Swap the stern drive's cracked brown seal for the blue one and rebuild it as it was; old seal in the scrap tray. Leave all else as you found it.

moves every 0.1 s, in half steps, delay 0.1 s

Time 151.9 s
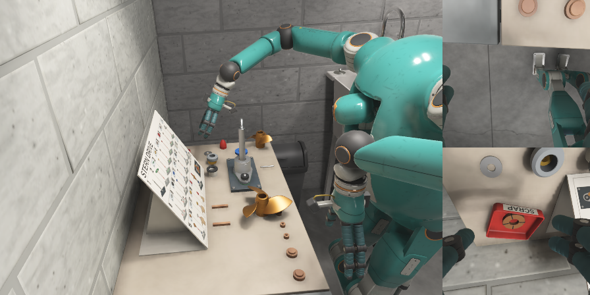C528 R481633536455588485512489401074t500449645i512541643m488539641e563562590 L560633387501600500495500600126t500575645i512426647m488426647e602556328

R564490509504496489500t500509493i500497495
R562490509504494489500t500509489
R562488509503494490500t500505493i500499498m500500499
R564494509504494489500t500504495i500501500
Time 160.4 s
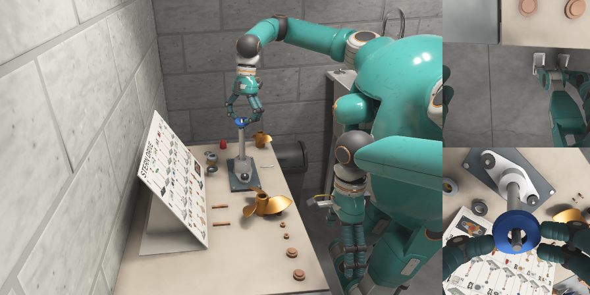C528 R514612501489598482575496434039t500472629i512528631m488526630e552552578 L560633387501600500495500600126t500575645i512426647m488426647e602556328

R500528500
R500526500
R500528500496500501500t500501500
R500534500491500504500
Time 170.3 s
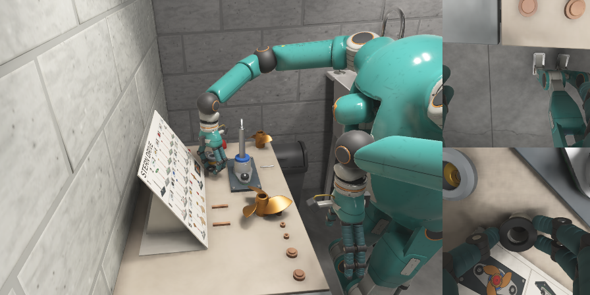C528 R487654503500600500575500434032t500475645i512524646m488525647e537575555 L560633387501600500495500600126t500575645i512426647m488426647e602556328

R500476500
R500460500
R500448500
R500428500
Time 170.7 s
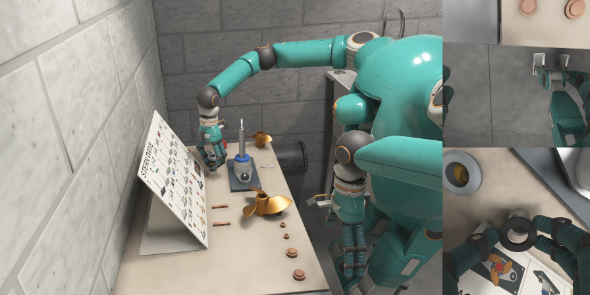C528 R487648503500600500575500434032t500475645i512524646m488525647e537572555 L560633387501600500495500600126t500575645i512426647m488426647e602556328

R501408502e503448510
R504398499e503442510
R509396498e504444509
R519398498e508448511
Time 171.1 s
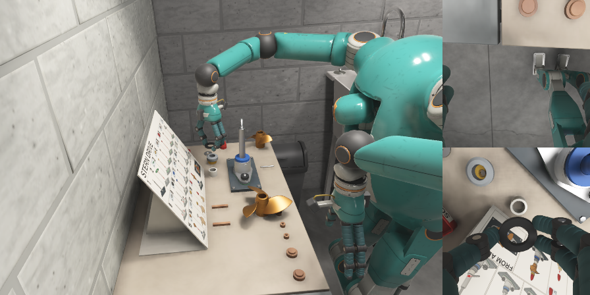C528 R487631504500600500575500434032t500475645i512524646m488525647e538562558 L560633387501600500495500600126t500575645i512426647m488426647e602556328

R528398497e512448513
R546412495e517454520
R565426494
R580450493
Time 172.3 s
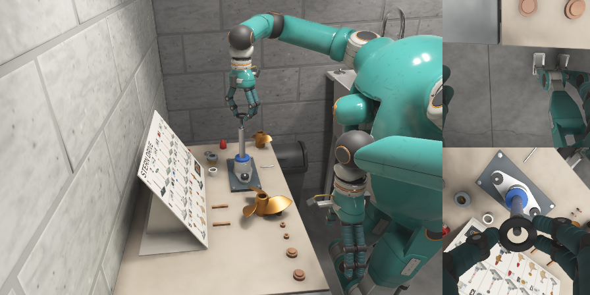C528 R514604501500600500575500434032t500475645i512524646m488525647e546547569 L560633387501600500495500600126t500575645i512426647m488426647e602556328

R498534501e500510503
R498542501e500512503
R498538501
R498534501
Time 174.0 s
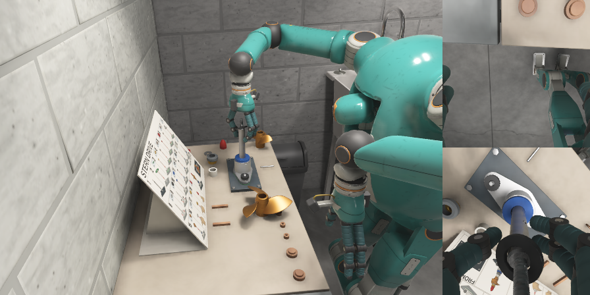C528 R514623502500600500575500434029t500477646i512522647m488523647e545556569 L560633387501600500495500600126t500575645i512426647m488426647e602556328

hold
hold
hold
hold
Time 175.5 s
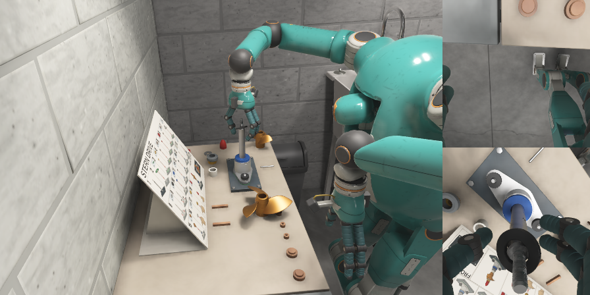C528 R513620501500600500581500441048t500467646i512532647m488532647e545555569 L560633387501600500495500600126t500575645i512426647m488426647e602556328

R500464497500466500500
R500464497500466500500
R499464498500466500500
R499466498501468502500
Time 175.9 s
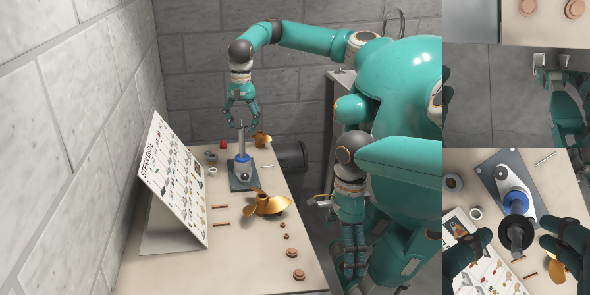C528 R513613501500600500593500463048t500467646i512532647m488532647e545553569 L560633387501600500495500600126t500575645i512426647m488426647e602556328

R499472498501474502500
R502482499502480499500
R500490500
hold
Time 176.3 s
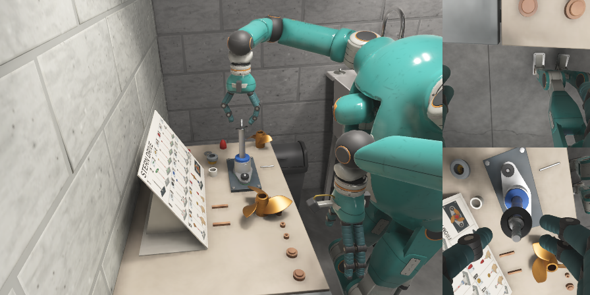C528 R513607501500600500598500480048t500467646i512532647m488532647e545550568 L560633387501600500495500600126t500575645i512426647m488426647e602556328

hold
R498504501494500495500t500502500i500499500m500499500
R495510504487500490500
R495516506482500486500
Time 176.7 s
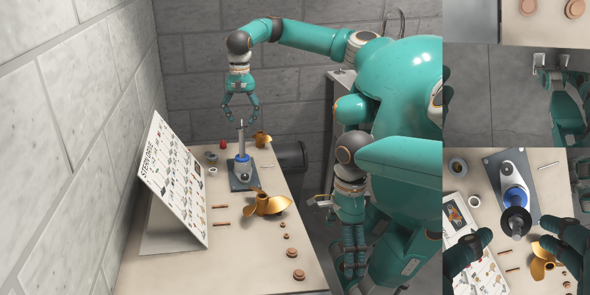C528 R513607501502600499598498481048t500467646i512532647m488532647e545551569 L560633387501600500495500600126t500575645i512426647m488426647e602556328

R495518506481500484500
R495520504483500488500e508514514
R497520502488500491500
R500520500
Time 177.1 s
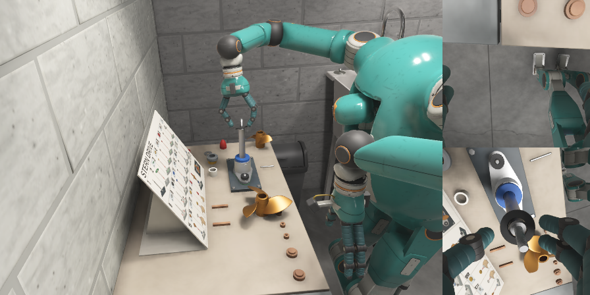C528 R512611501513598485597485482046t500468646i512531647m488531647e547555572 L560633387501600500495500600126t500575645i512426647m488426647e602556328

R502520499499500498500
R503512498
hold
R500500500
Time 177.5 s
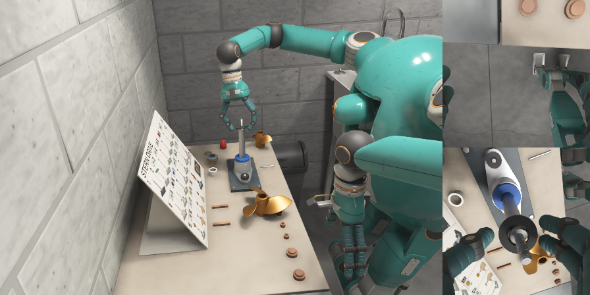C528 R513615501514598483597483482046t500468646i512531647m488531647e547557572 L560633387501600500495500600126t500575645i512426647m488426647e602556328

hold
Rt500505500i500496500m500495500
Rt500506500i500495500m500494500
Rt500506500i500495500m500494500
Rt500505500i500495500m500494500
Rt500502499i500499499m500498499
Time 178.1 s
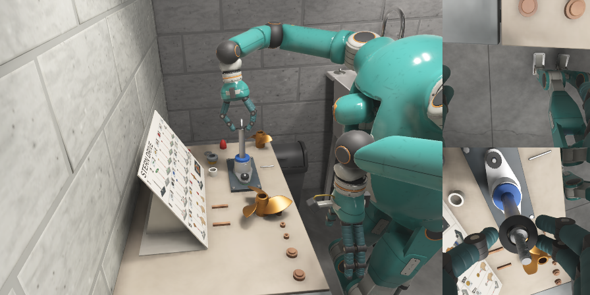C528 R513615501514598484597483482037t500473646i512527647m488527647e547557572 L560633387501600500495500600126t500575645i512426647m488426647e602556328

Rt500507498i500496499m500495498
Rt500511496i500493498m500492497
Rt500512496i500491498m500491498
Rt500512496i500491498m500491498
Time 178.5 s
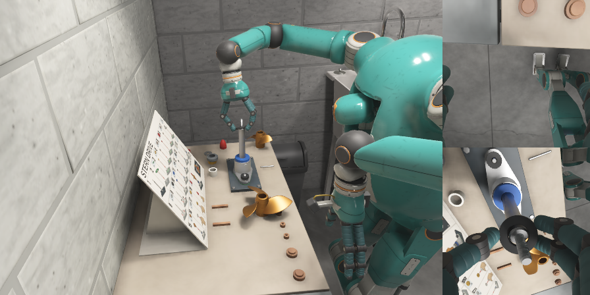C528 R513615501514598484597483482032t500475645i512525646m488524646e547557572 L560633387501600500495500600126t500575645i512426647m488426647e602556328

Ri500491498m500492498
hold
Rm500494499
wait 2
R502496499504500505500
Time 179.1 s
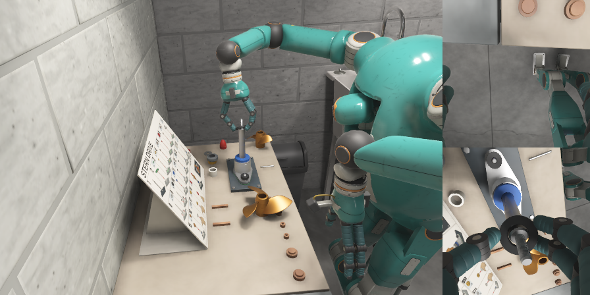C528 R513615501514598484597483482031t500476645i512525646m488522646e547557572 L560633387501600500495500600126t500575645i512426647m488426647e602556328

R500494497510500510500t500508498i500494499m500497499
R502490496515500514500
R504486495518500514500t500510497i500492498m500496498
R506488495515500514500i500491497m500496498
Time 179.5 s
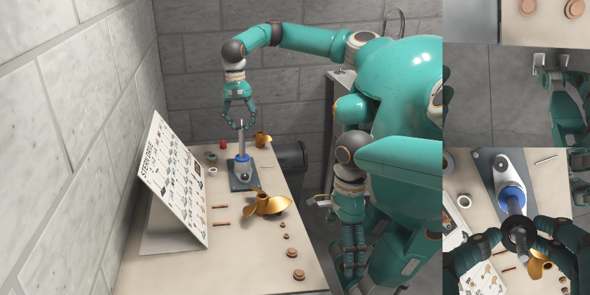C528 R513613501506599492598492481026t500480644i512524646m488520646e546555571 L560633387501600500495500600126t500575645i512426647m488426647e602556328

R503492498514500512500t500495502i500499501m500502501
Ri500501501m500503502
Rm500504502
Ri500501501m500501501
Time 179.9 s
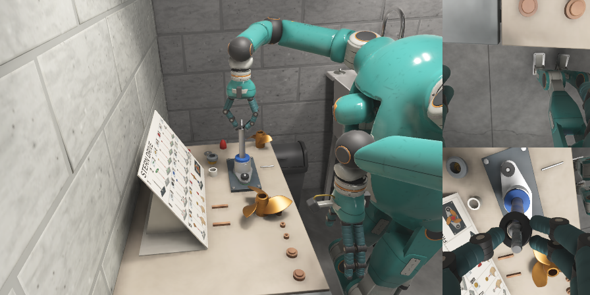C528 R513612501500600499598500481026t500478645i512522647m488521647e545552569 L560633387501600500495500600126t500575645i512426647m488426647e602556328

hold
Rt500494500i500506500m500505499
Rt500490500i500509499m500509499
hold
hold
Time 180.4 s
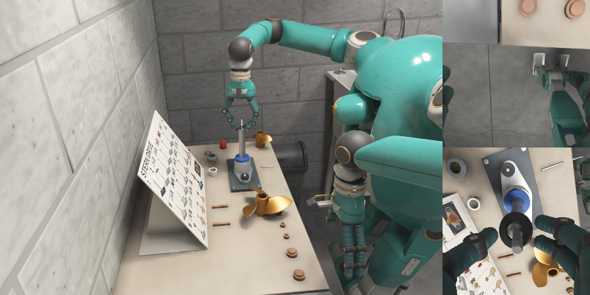C528 R513612501500600499598500481041t500471646i512528647m488528646e545552569 L560633387501600500495500600126t500575645i512426647m488426647e602556328

Ri500502500
hold
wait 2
R498500501494500495500
R498502501487500490500
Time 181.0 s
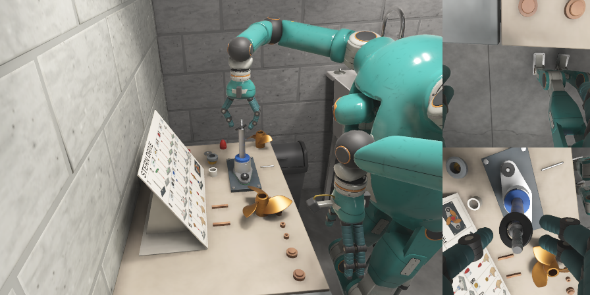C528 R513612501500600499598500481047t500467645i512531646m488531646e545552569 L560633387501600500495500600126t500575645i512426647m488426647e602556328

R498504504481500484500
R496504505476500481500
R494504505472500479500
R494506505472500479500
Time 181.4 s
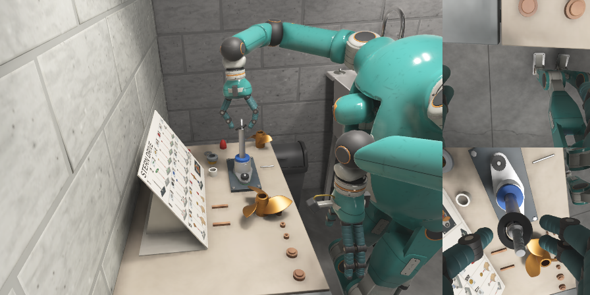C528 R513612501509599489598489481047t500467645i512531646m488531646e547555572 L560633387501600500495500600126t500575645i512426647m488426647e602556328

R495508504472500479500
R496506505472500479500
R496506505472500479500
R498506504473500480500
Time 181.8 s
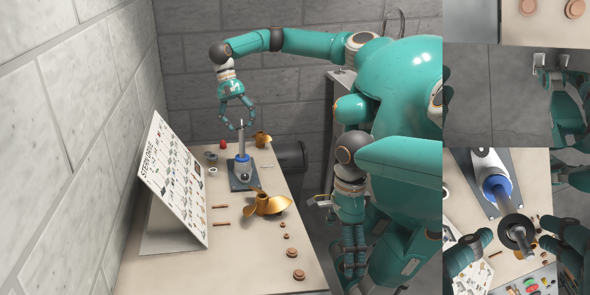C528 R512614502526590466594468486047t500467645i512531646m488531646e549562575 L560633387501600500495500600126t500575645i512426647m488426647e602556328

R498508501478500481500
R498506501485500486500
R498502501491500494500
R498500501496500498500
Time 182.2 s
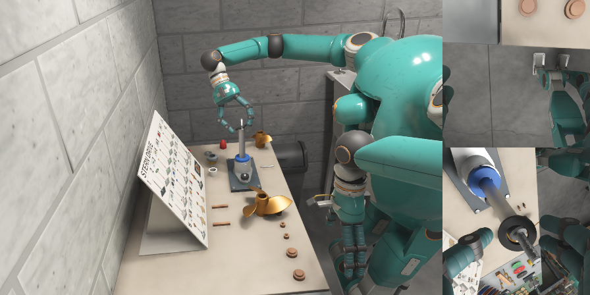C528 R512615502537580452588454492047t500467645i512531646m488531646e549567576 L560633387501600500495500600126t500575645i512426647m488426647e602556328

hold
hold
Rt500504500i500496500m500496500
Rt500505500i500495500
Rt500505500m500495500
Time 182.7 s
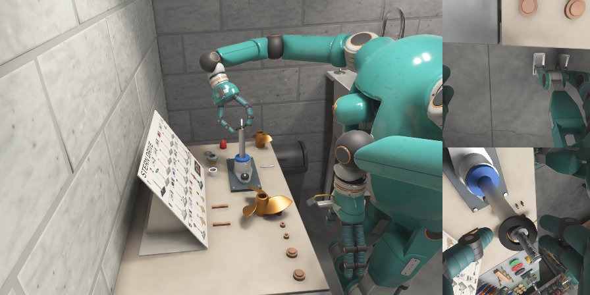C528 R512615502538578451588453493046t500468645i512531646m488531646e549568576 L560633387501600500495500600126t500575645i512426647m488426647e602556328

Rt500505500i500495500m500496500
Rt500505500i500495500m500496500
Rt500504500m500496500
Rt500504499i500498500
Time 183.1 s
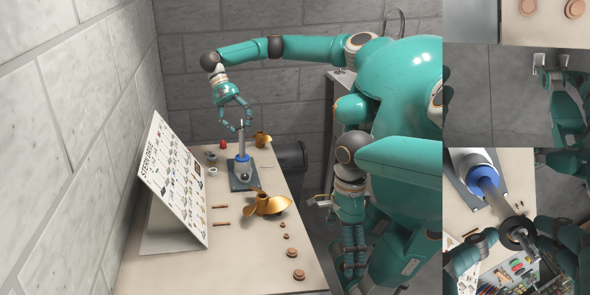C528 R512615502538578451588453493035t500474646i512525647m488526646e549568576 L560633387501600500495500600126t500575645i512426647m488426647e602556328

Rt500508497i500495498m500494498
Rt500512496i500492498m500492498
hold
Rt500512497i500491498m500490498
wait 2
R502498499506500505500t500512496e500484500
R503496498514500512500
R505494496522500516500
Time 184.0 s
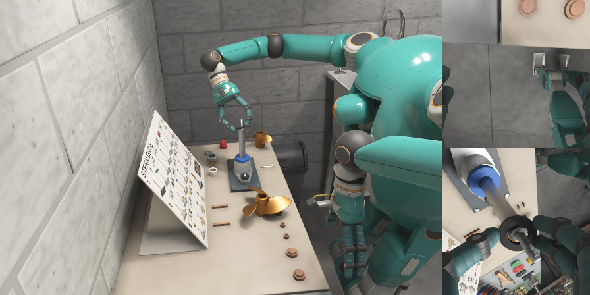C528 R512614502536581453589455492032t500475645i512524646m488525647e549567576 L560633387501600500495500600126t500575645i512426647m488426647e602556328

R504494495526500518500
R504494495527500520500
R504492495527500522500
R505492496527500522500
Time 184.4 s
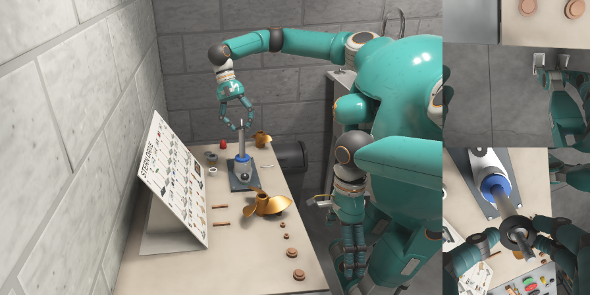C528 R512614501526591467594468486032t500475645i512524646m488524647e548561575 L560633387501600500495500600126t500575645i512426647m488426647e602556328

R506492495528500521500
R505492494528500521500
R505492494527500520500
R503498498523500518500
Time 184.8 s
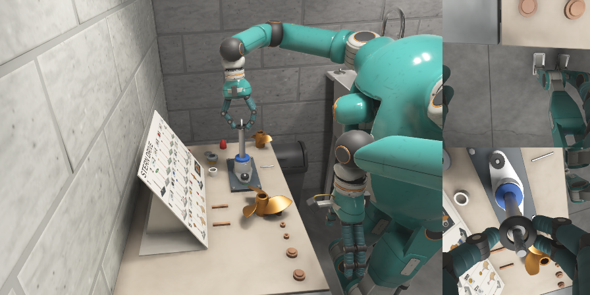C528 R513612501508599489598490481032t500475645i512524646m488525647e547555572 L560633387501600500495500600126t500575645i512426647m488426647e602556328

R503500498518500514500e491480482
R502500499510500507500
hold
hold
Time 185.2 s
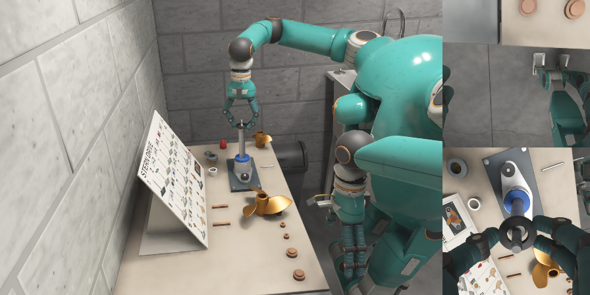C528 R513612501499600500598501481032t500475645i512524646m488525647e545552568 L560633387501600500495500600126t500575645i512426647m488426647e602556328

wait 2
R500502500
R500506500
R500508503
R501510502
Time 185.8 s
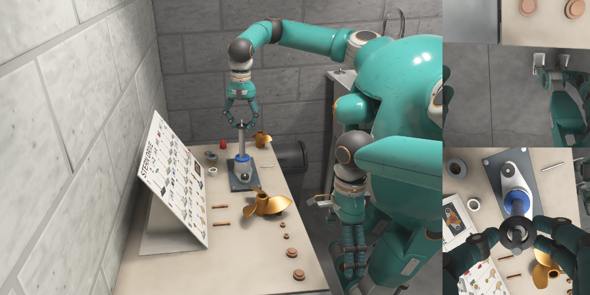C528 R513613501500600500598500481032t500475645i512524646m488525647e545552568 L560633387501600500495500600126t500575645i512426647m488426647e602556328

R500510500
R500510500
R500498500
hold
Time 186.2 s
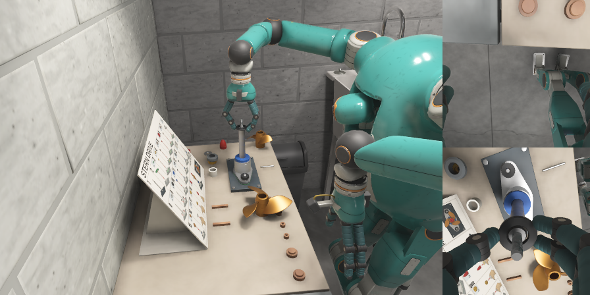C528 R513614501500600500598500481032t500475645i512524646m488525647e545553568 L560633387501600500495500600126t500575645i512426647m488426647e602556328

hold
hold
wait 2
R500506500
R500514500
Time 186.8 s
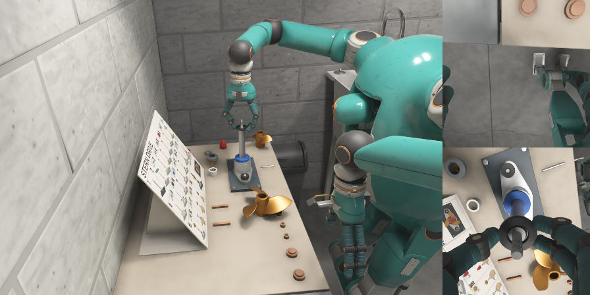C528 R513614501500600500598500481032t500475645i512524647m488525647e545553568 L560633387501600500495500600126t500575645i512426647m488426647e602556328

R498522501
R500528500
R500534500
R500534500
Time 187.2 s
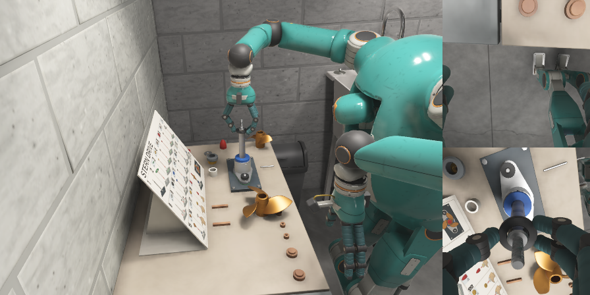C528 R513617501500600500598500481032t500475645i512524647m488525647e545554568 L560633387501600500495500600126t500575645i512426647m488426647e602556328

R500524500
hold
hold
hold
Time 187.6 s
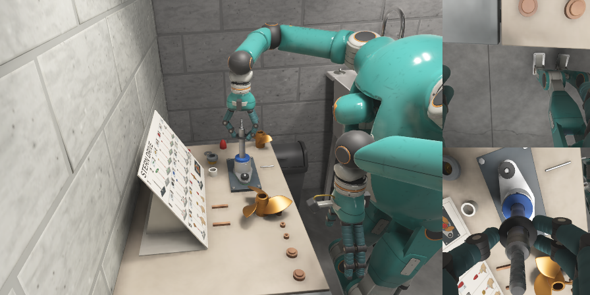C528 R513622501500600500598500481032t500475645i512524647m488525647e544557568 L560633387501600500495500600126t500575645i512426647m488426647e602556328

Rt500506499i500496499m500495499
R501504502t500501500i500499500m500499500
Rt500499500i500501500m500501500
Rt500498500i500503500m500503500
R498502501t500497500i500504500m500504500
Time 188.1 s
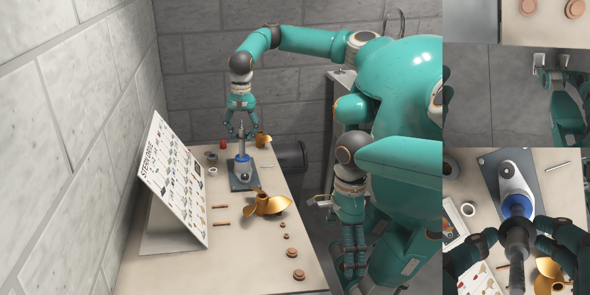C528 R513622501500600500598500481035t500473646i512525647m488526647e544557568 L560633387501600500495500600126t500575645i512426647m488426647e602556328

Rt500493500i500507500m500507500
Rm500505500
Rt500496500
hold
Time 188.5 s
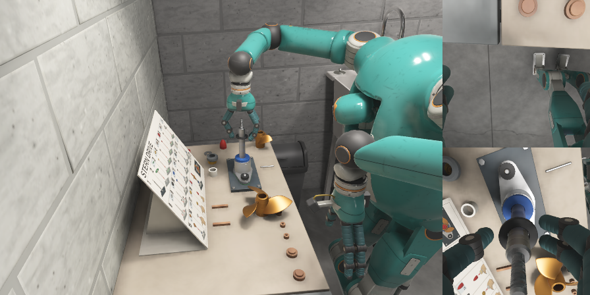C528 R513622501500600500598500481047t500467646i512531647m488532647e544557568 L560633387501600500495500600126t500575645i512426647m488426647e602556328

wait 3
R501500502
hold
R502498506
R502496513
R504496529
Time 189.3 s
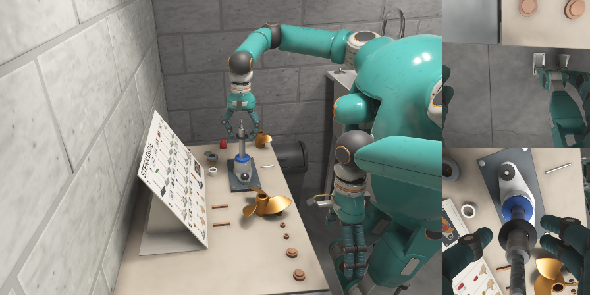C528 R513622502500600500598500481049t500467646i512532647m488532647e545557569 L560633387501600500495500600126t500575645i512426647m488426647e602556328

R510498550
R506506571497504500500
R493520580493512500500
R476534575490520503500
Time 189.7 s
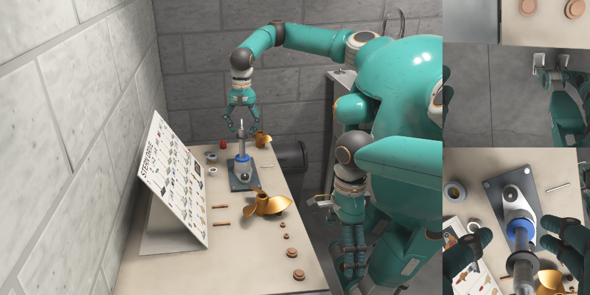C528 R514622514500600499598500478049t500467646i512532647m488532647e551556577 L560633387501600500495500600126t500575645i512426647m488426647e602556328

R463542558485526504500e534512535
R452544539484528505500
R446542528482530506500
R442538519483530508500
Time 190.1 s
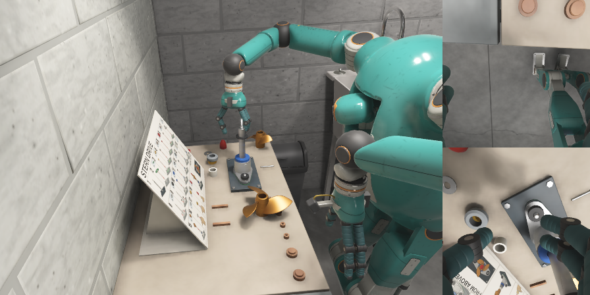C528 R506631524496599488592499460049t500467646i512532647m488532647e558559585 L560633387501600500495500600126t500575645i512426647m488426647e602556328

R435534514483530508500
R440534507486526508500
R454536505486524508500
R471534502489522508500
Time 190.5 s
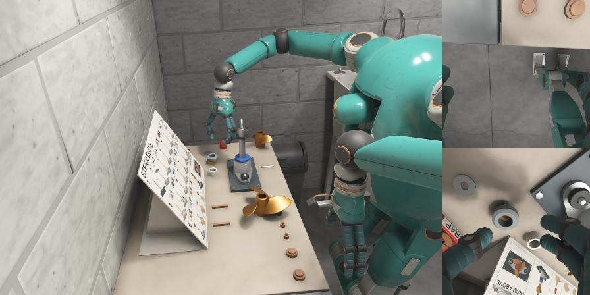C528 R493639527488597479582498442049t500467646i512532647m488532647e557565585 L560633387501600500495500600126t500575645i512426647m488426647e602556328

R486530501492516506500
R494520499495508504500
R500510500498504501500
R500502500
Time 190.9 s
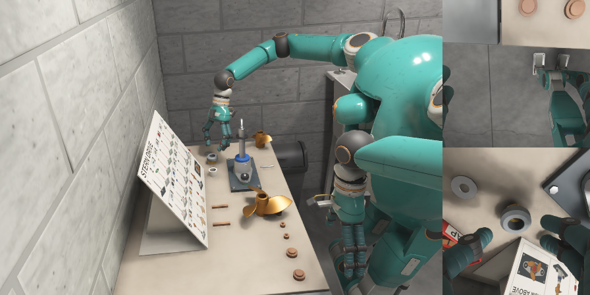C528 R490644527482595475575497434049t500467646i512532647m488532647e558569585 L560633387501600500495500600126t500575645i512426647m488426647e602556328

hold
hold
R492510493
R485524486
R486536488e484514482
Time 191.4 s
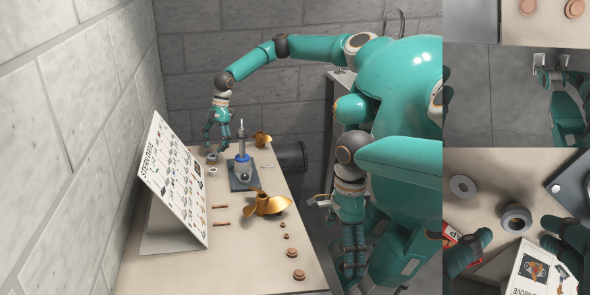C528 R489646526482595475575497434049t500467646i512532647m488532647e557570585 L560633387501600500495500600126t500575645i512426647m488426647e602556328

R492538493
R498532497
R502528499
R500514500
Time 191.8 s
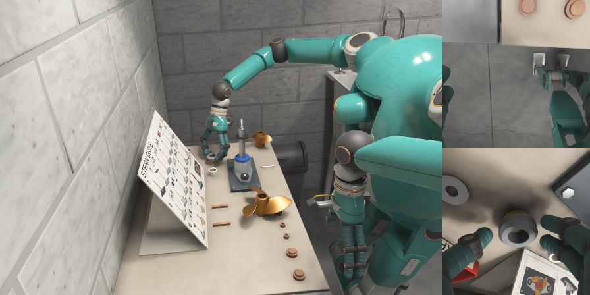C528 R487653524482595475575497434049t500467646i512532647m488532647e555573581 L560633387501600500495500600126t500575645i512426647m488426647e602556328

hold
R500500500
hold
Rt500504500i500496500m500495500
Rt500508500i500493500m500493500
Rt500504499i500496499m500496499
Rt500503500i500497500m500497500
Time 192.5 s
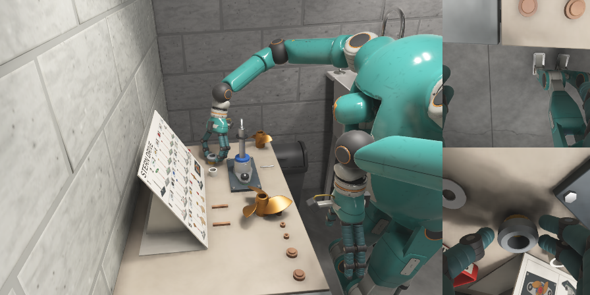C528 R487655524482595475575497434042t500470646i512529647m488529647e555574581 L560633387501600500495500600126t500575645i512426647m488426647e602556328

Rt500501500i500495500m500499500
Rt500499500
Rt500499500i500495500
Rt500506499i500498499m500495499
Rt500512497i500496498m500492498
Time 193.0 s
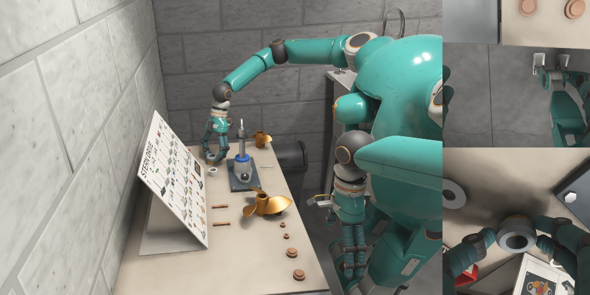C528 R487655524482595475575497434038t500471646i512524647m488527647e555574581 L560633387501600500495500600126t500575645i512426647m488426647e602556328

Rt500508498i500498499m500495499
Rt500508498i500496499m500494498
Rt500509498i500494499m500493498
Rm500492498
Rt500510497i500493498m500491498
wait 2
R500488500
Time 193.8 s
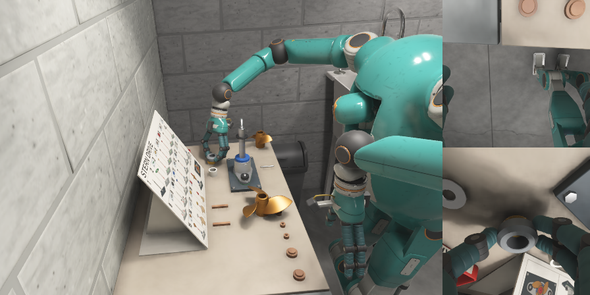C528 R487655524482595475575497434035t500474645i512524646m488526647e555574581 L560633387501600500495500600126t500575645i512426647m488426647e602556328

R498472501
R498456501
R501442502
R501424502t500511497i500492498m500490498
